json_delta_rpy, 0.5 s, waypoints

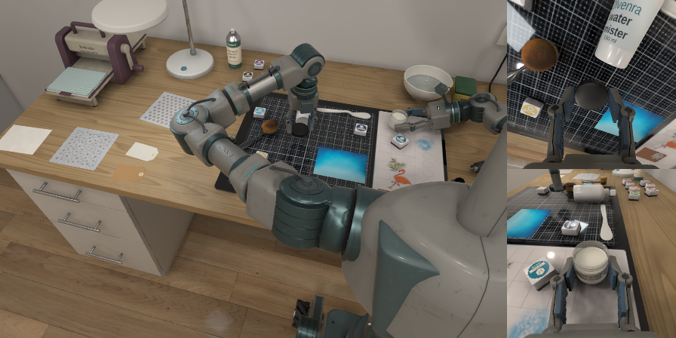R 628 36 27, -12 92 -37, 99 13 1, 45. L 485 316 64, 1 1 -100, 43 -90 -1, 50. Base. Camera -278 200 788, 61 21 -77, 30 -95 -2

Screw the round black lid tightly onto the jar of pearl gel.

{"right": {"position": {"x": 0.2, "y": -0.2, "z": 0.0}, "rotation": {"roll": 0.1, "pitch": 0.0, "yaw": 0.0}, "grip": 0.31}, "left": {"position": {"x": 52.4, "y": -99.2, "z": 39.5}, "rotation": {"roll": -0.2, "pitch": 0.1, "yaw": 19.8}, "grip": 0.38}, "base": {"forward": -0.1, "left": 0.1, "turn_left": 0.0}}
